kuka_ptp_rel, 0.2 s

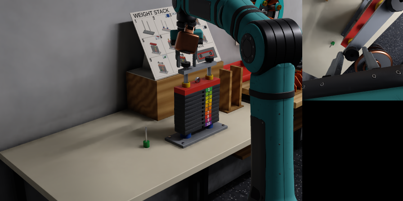R joints 22 2 88 0 89 -167, 638 -231 305, 0 0 -100, -58 -82 0, 47. Camera -451 761 719, 74 -57 -35, -61 -79 -3

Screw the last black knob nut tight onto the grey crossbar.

PTP_REL {A1 0.03, A2 -0.04, A3 0.03, A4 0.27, A5 -0.02, A6 -0.10}
GRIP(12.5)
